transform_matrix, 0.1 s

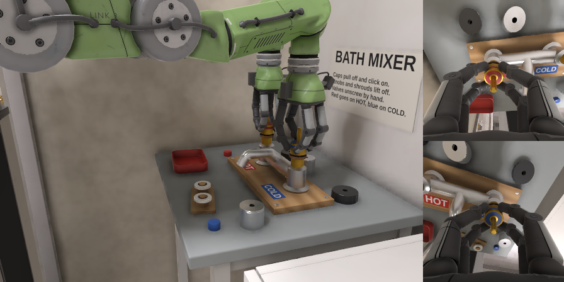R 520 -41 116, 0 0 -100, 33 -95 0, 14, tips 19 -14 146, 18 15 147, -18 13 147, -18 -13 146. L 519 120 117, 0 1 -100, -13 -99 -1, 15, tips 19 15 146, 18 -16 147, -18 -12 146, -18 12 145. Base. Camera 178 -641 341, 24 92 -30, 97 -25 -2
right matrix: 0.945 0.326 -0.002 0.520 0.326 -0.945 0.000 -0.041 -0.002 0.000 -1.000 0.116; gripper: 0.014; thumb: 0.019 -0.014 0.146; index: 0.018 0.015 0.147; middle: -0.018 0.013 0.147; ring: -0.018 -0.013 0.146
left matrix: 0.992 -0.130 -0.001 0.519 -0.130 -0.991 0.006 0.120 -0.002 -0.005 -1.000 0.117; gripper: 0.015; thumb: 0.019 0.015 0.146; index: 0.018 -0.016 0.147; middle: -0.018 -0.012 0.146; ring: -0.018 0.012 0.145
base: 0.000 0.000 0.000

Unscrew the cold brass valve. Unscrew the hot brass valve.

right matrix: 0.970 0.242 -0.003 0.520 0.242 -0.970 0.000 -0.041 -0.003 -0.001 -1.000 0.116; gripper: 0.022; thumb: 0.018 -0.020 0.146; index: 0.018 0.020 0.147; middle: -0.018 0.020 0.147; ring: -0.018 -0.020 0.146
left matrix: 0.976 -0.217 -0.005 0.519 -0.217 -0.976 -0.002 0.119 -0.004 0.003 -1.000 0.117; gripper: 0.021; thumb: 0.019 0.019 0.146; index: 0.018 -0.019 0.146; middle: -0.018 -0.016 0.145; ring: -0.018 0.017 0.145
